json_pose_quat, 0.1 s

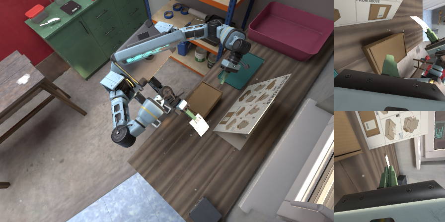R 568 -157 1000, 87 0 -49, 49 -7 87, 0. L 581 132 1001, -4 -68 -73, -52 -61 60, 0. Base. Camera 722 -455 1841, -33 27 -91, 80 58 -12
{"right": {"position": [0.568, -0.157, 1.000], "rotation": [0.344, 0.632, 0.589, 0.367], "gripper": 0.000}, "left": {"position": [0.581, 0.132, 1.001], "rotation": [0.357, 0.894, -0.258, 0.082], "gripper": 0.000}, "base": [0.000, 0.000, 0.000]}

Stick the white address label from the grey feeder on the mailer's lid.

{"right": {"position": [0.547, -0.113, 0.996], "rotation": [0.349, 0.622, 0.591, 0.377]}}
